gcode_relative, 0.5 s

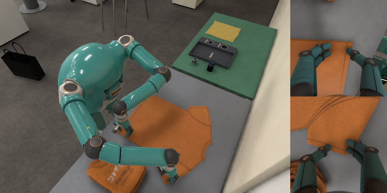R 642 -231 18, 0 1 -100, 99 -14 0, 38, tips 0 -28 146, 12 27 147, -12 27 147. L 321 -153 24, -1 0 -100, -100 -1 1, 38, tips 0 28 146, 12 -27 147, -12 -27 147. Base. Camera 710 -526 1000, -34 53 -78, 84 54 0

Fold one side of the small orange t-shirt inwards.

T1 G91 G1 X0.0 Y-0.1 Z-2.2 A0.0 B0.0 C0.0 S38.2
T2 G91 G1 X-0.3 Y0.1 Z-3.1 A-0.2 B-0.7 C0.0 S37.9
